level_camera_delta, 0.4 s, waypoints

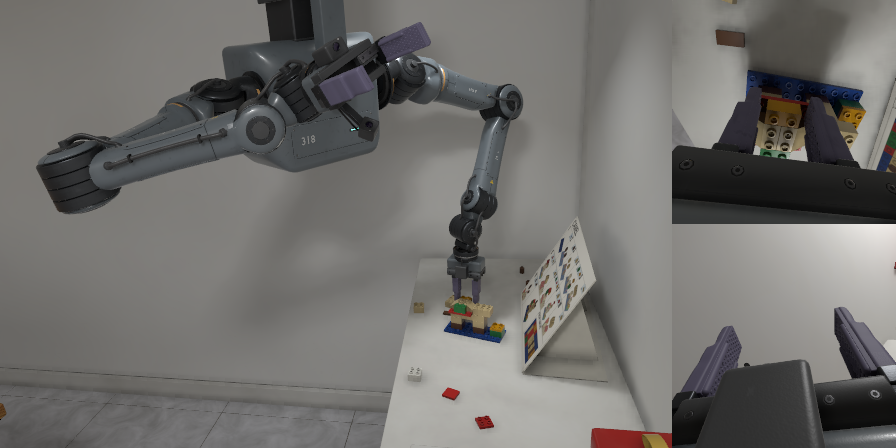R 58 40 656, 56 -23 -80, -71 36 -60, 94. L 300 759 1400, 0 100 0, 85 0 -52, 43. Base. Camera 848, -3 34 94, 100 10 0

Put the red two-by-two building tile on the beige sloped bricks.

R500500500 L490463469500502500507 B500500500
